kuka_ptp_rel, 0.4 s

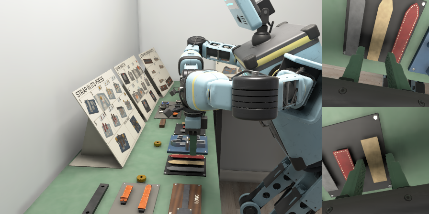R joints 130 34 -112 127 89 -72 93, 379 -126 22, 0 0 -100, -4 -100 0, 35. L joints 136 62 -111 134 93 -81 68, 369 258 66, -1 0 -100, -4 -100 0, 35. Torso joints 395. Base. Camera 379 1185 500, 10 -95 -30, -100 -10 -2

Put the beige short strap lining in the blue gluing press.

R: PTP_REL {A1 -0.09, A2 -0.10, A3 0.03, A4 -0.24, A5 0.09, A6 0.00, A7 -0.18}
R: GRIP(20.8)
